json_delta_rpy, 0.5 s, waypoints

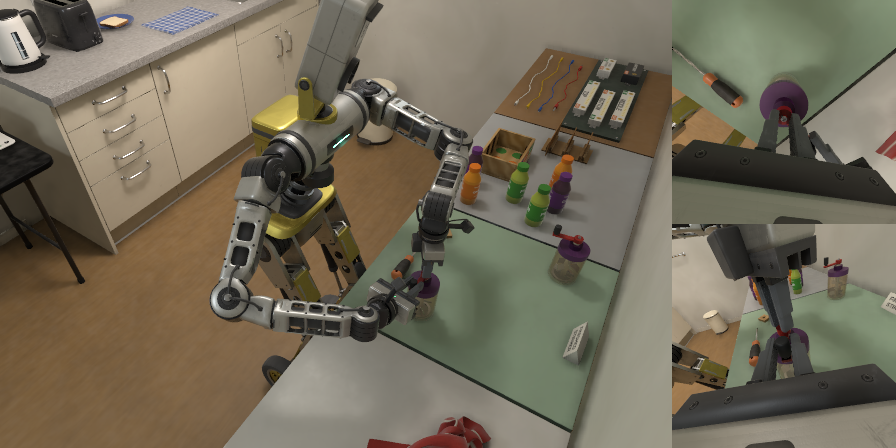R 420 -139 161, 11 96 -24, 99 -11 0, 20. L 425 -84 165, 0 0 -100, 53 -85 0, 16. Base. Camera 701 -888 1079, -41 61 -68, 83 56 0

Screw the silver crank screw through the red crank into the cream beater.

{"right": {"position": {"x": 0.3, "y": -0.1, "z": -0.1}}, "left": {"position": {"x": 0.2, "y": 0.1, "z": 0.0}, "rotation": {"roll": 0.0, "pitch": -0.1, "yaw": 15.1}, "grip": 0.00}, "base": {"forward": -0.3, "left": 0.0, "turn_left": 0.0}}
